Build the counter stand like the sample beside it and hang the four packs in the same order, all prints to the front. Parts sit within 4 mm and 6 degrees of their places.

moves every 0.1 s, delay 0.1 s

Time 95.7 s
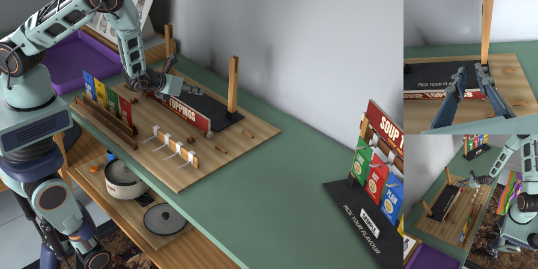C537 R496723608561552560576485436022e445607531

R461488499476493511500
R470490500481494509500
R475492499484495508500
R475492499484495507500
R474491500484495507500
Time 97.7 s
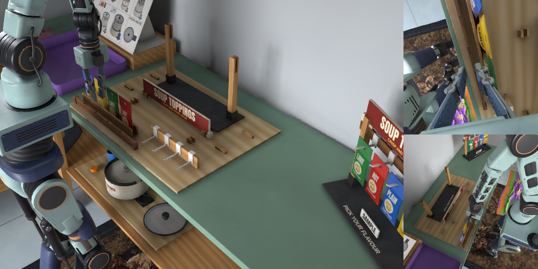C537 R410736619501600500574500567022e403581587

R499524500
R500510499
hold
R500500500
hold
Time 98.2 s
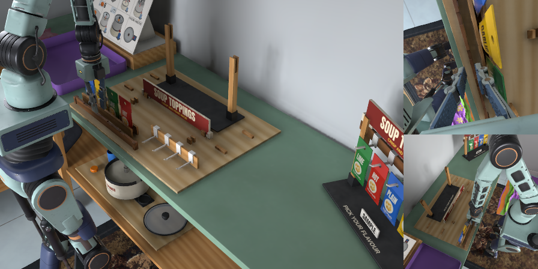C537 R410745619501600501574499567022e405589601

hold
R500508500
R500516500
R500521500
R500523500
R501520500
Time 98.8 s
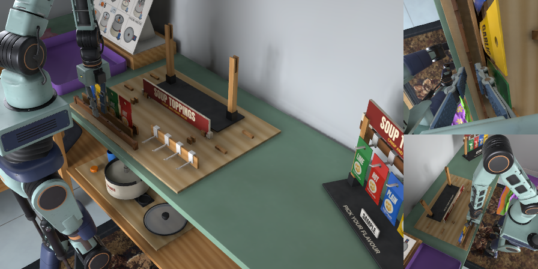C537 R410751619501600501574499567022e405594608

R501514501500500500478
R500508500
hold
hold
R500498500
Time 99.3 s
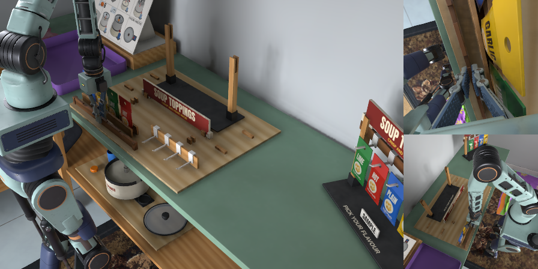C537 R410758619501600500574499567007e406600614

R499489500
R499477499
R498462498
R498450498
R500443499e495461434
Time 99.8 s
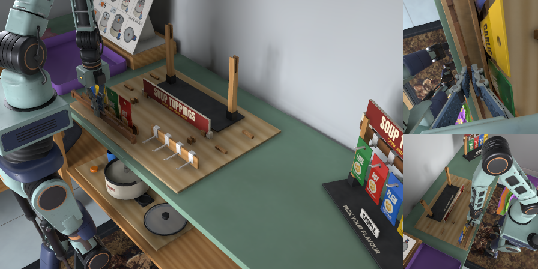C537 R410751619501600501574499567007e404591604

R504442501e490467434
R516446506e487477447
R529453514500500500500e489487465
R540462521e498496483
R546470523500500499500e508502495
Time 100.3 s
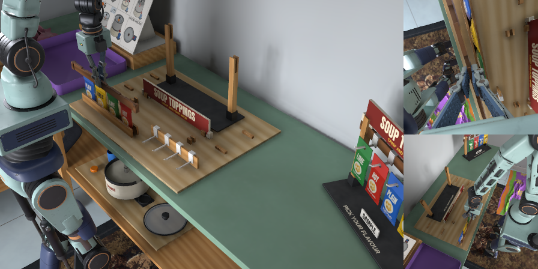C537 R414720620501600501574498567007e398575575

R549473525
R550474525500500498500
R550477524
R551478525
R551480525501500498500
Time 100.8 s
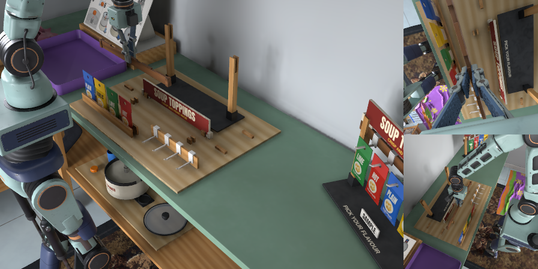C537 R440704633503600500574498567007e405578575

R553481525
R552483524
R553485525500500498500
R553486526e530524516
R552486525501500498500
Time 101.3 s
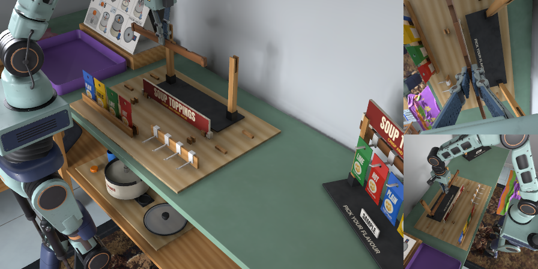C537 R471692647504600500574497567007e419587583

R548488522501500498500
R539491519
R526496513501500498500
R515501507
R507501503
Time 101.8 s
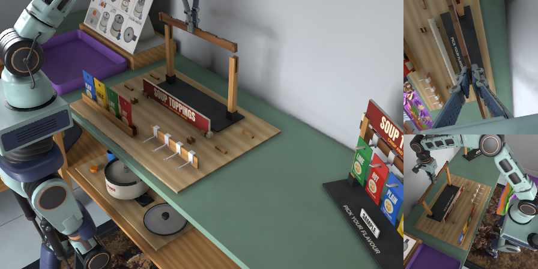C537 R494687658506600501574495567007e433601592

hold
hold
hold
R500504501499500501500
R500508501
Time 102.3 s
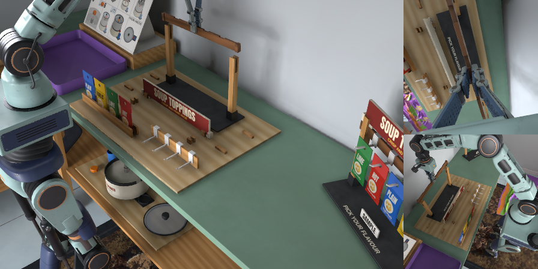C537 R496688659507600501574494567007e433602593

R500509501499500501500
R500507500
R501508498
R503508497500500501500
R503508498
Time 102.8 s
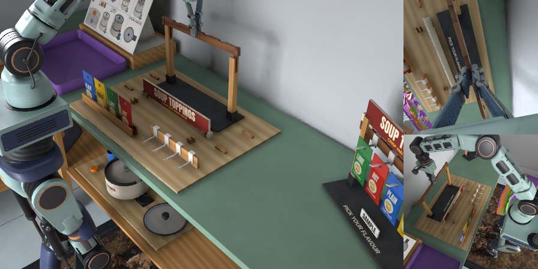C537 R496692659505600500574496567007e435605594

R501510499500500501500
R499513501500500501500
R499516501500500502500
R500519501500500502500
R501519500501500502500
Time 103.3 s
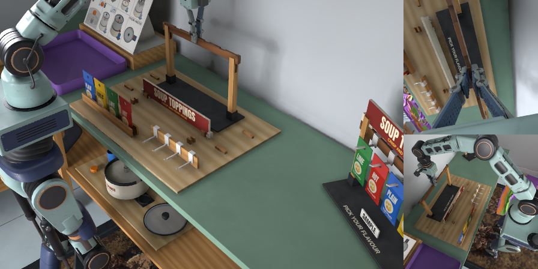C537 R496698659503600500574498567007e437608595

R500516499
R500512500
R500507500
hold
hold
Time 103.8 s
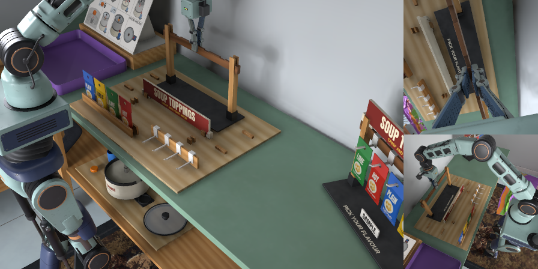C537 R496706659501600501574499567007e439611596

R500501500500500500517
hold
hold
hold
R500493500
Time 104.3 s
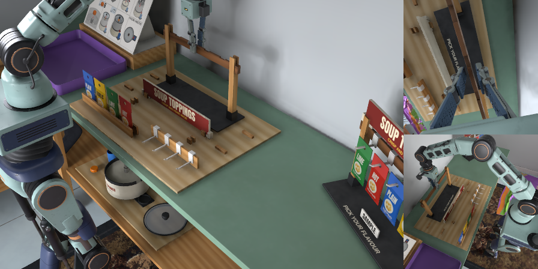C537 R497707659501600501574499567024e439611596

R499482500501500498500
R498470497503500497500e491479486
R495462491504500496500e486470478
R492474481503500496500e483469475
R487498471502500498500
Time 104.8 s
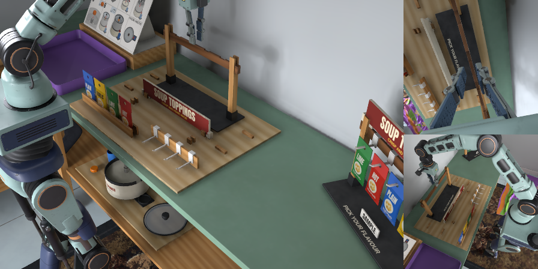C537 R496695657505600504574493567024e435602590

R484520462501500500512
R482534457499500501500
R479541455
R478541457498500502500
R477540456
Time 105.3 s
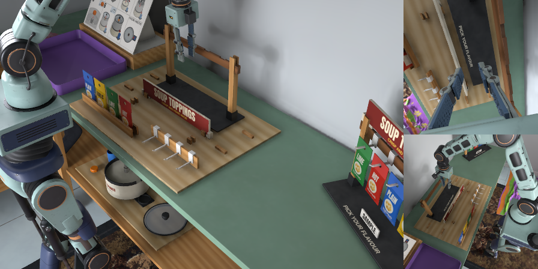C537 R486706636507600506574491567036e429591578

R476539455
R474538454498500502500
R473537453e505500489
R474535456e506502490
R475533459499500501500e507504494
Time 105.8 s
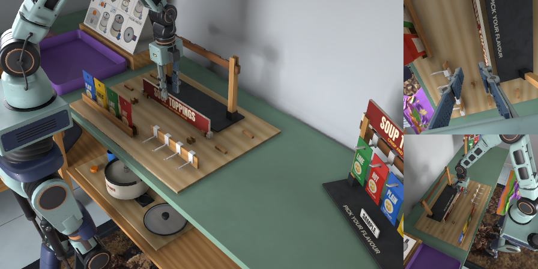C537 R474726614505600503574495567036e429589572

R479526467
R485519476499501501500
R492511485
R497504494499500501500
hold
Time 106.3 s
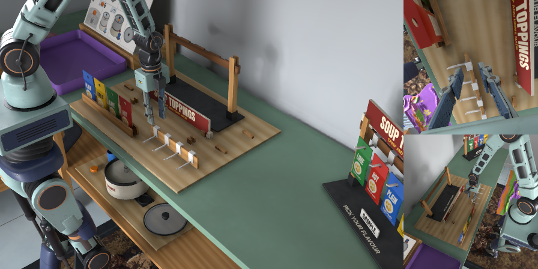C537 R463741595503600502575496566036e432591570

hold
hold
R500507500500500500493
R501515500
R501520500
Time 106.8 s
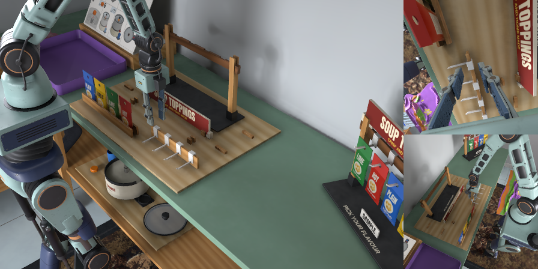C537 R463742595503600502574497567036e433592570

R500521500
R499518500
R500513500500500500480
hold
R500502500
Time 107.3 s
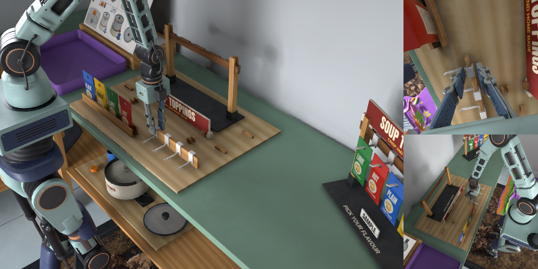C537 R463752595502600502575497567023e439599575

hold
R500498500
R500487500500500500494
R500474502500500499504
R500459509
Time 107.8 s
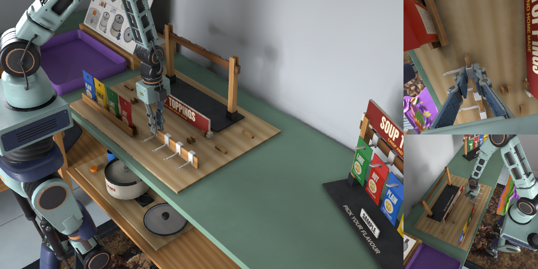C537 R463750595502600501575497567014e438597575

R501450519501500500500e470473482
R501451533e473478490
R502458545e479487503
R502462554500500500500e484493511
R502465555
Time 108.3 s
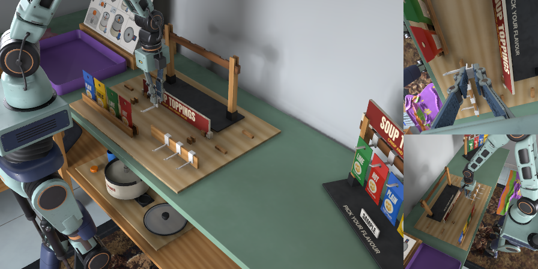C537 R464725609503600502574496567014e423585570

R505466557501500499500
R508469558
R511473558501499499500
R514475559502499499500
R516478560
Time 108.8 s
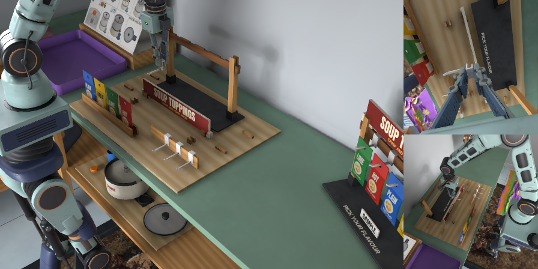C537 R467707640504600503574495567014e421587581

R518481559
R519483556501500499500e515526529
R518484551e513527528
R513488538502500498500e507521522
R509492525
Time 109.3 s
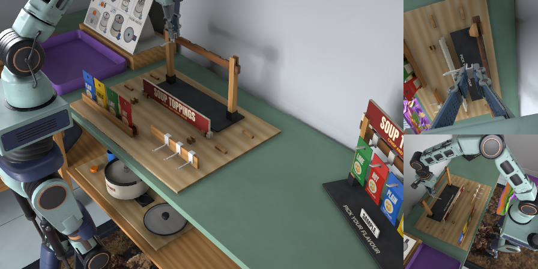C537 R476697671505600503574494567014e428600597

R505496512
R502498503
hold
hold
R500503501500500501500
